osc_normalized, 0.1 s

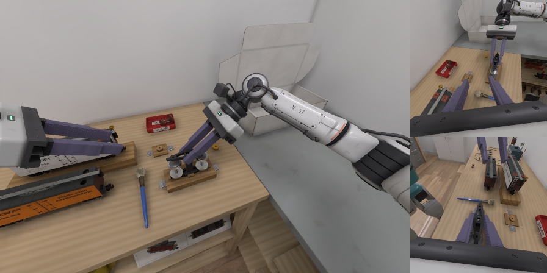R 464 34 106, -25 71 -66, 95 32 -1, 27. L 433 205 197, 50 -58 -64, -75 -66 1, 56. Base. Camera 154 -4 452, 75 -4 -67, -5 -100 0

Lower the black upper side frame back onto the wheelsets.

[-0.001, 0.001, -0.016, 0.000, 0.000, 0.000, 0.99, 0.000, 0.000, 0.000, 0.000, 0.000, 0.000, 0.12, 0.000, 0.000, 0.000]
